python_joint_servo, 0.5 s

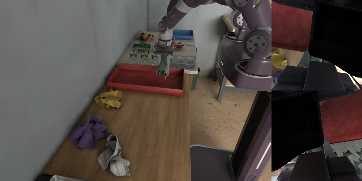R joints 4 41 6 113 0 20 -97, 435 -215 936, 1 0 -100, 100 5 1, 41. L joints -38 34 44 59 0 43 -50, 430 -97 936, 1 -1 -100, -100 -4 -1, 40. Torso joints 776. Base. Camera 319 914 1419, 22 -81 -55, -97 -26 -2
right.servo_j([0.068, 0.719, 0.097, 1.967, 0.001, 0.348, -1.689])
right.gripper.move(0.041)
left.servo_j([-0.659, 0.588, 0.760, 1.030, 0.003, 0.751, -0.876])
left.gripper.move(0.040)
torso.move(0.776)
base.move(0.000, 0.000, 0.000)

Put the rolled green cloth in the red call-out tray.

right.servo_j([0.067, 0.717, 0.097, 1.968, 0.000, 0.346, -1.681])
right.gripper.move(0.031)
left.servo_j([-0.658, 0.584, 0.760, 1.033, 0.008, 0.752, -0.883])
left.gripper.move(0.031)
base.move(0.000, -0.016, 0.000)
